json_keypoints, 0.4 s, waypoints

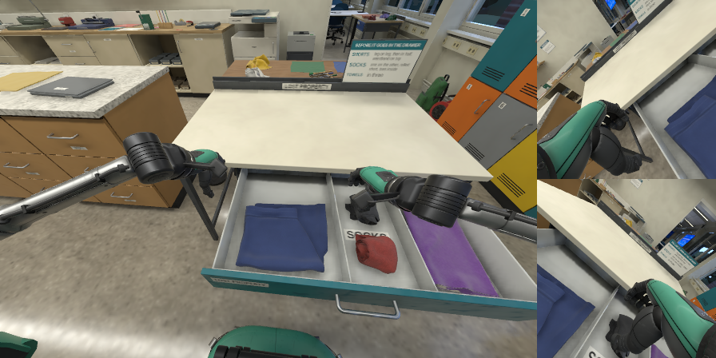R 498 -197 837, 21 2 -98, 97 13 21, 62, tips 15 8 124, 20 86 125, 4 85 125, -13 86 122, -28 90 109. L 488 193 867, 9 -1 -100, -99 9 -9, 63, tips 15 -8 124, 21 -86 125, 4 -86 125, -12 -85 122, -28 -88 109. Base. Head 6 36. Camera 172 9 1231, 68 8 -73, 10 -100 -2
{"right": {"points": [472.6, -199.5, 954.5, 457.8, -202.2, 828.5, 537.5, -191.6, 845.7], "thumb": [14.9, 8.1, 124.2], "index": [20.5, 85.5, 124.9], "middle": [4.3, 85.1, 125.1], "ring": [-12.6, 86.1, 121.8], "little": [-28.4, 90.5, 108.9]}, "left": {"points": [477.2, 193.6, 986.9, 447.1, 196.3, 863.6, 529.0, 188.8, 871.1], "thumb": [15.2, -8.1, 124.0], "index": [21.0, -85.7, 125.0], "middle": [3.7, -85.5, 125.5], "ring": [-12.4, -85.4, 122.0], "little": [-27.7, -87.5, 109.0]}, "base": [0.0, 0.0, 0.000], "head": [0.099, 0.620]}

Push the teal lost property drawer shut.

{"right": {"points": [458.5, -255.8, 953.2, 457.5, -257.0, 826.3, 535.3, -249.0, 852.4], "thumb": [15.1, 7.7, 124.3], "index": [20.4, 86.2, 124.4], "middle": [4.3, 84.9, 125.1], "ring": [-12.6, 86.3, 121.8], "little": [-28.3, 90.6, 109.0]}, "left": {"points": [487.9, 228.9, 1006.6, 454.8, 232.1, 884.1, 536.7, 222.9, 889.6], "thumb": [15.3, -8.2, 124.0], "index": [21.1, -85.8, 125.0], "middle": [4.1, -86.0, 125.6], "ring": [-12.4, -84.6, 122.0], "little": [-28.0, -86.8, 109.4]}, "base": [0.1, -0.3, 0.000], "head": [0.097, 0.621]}
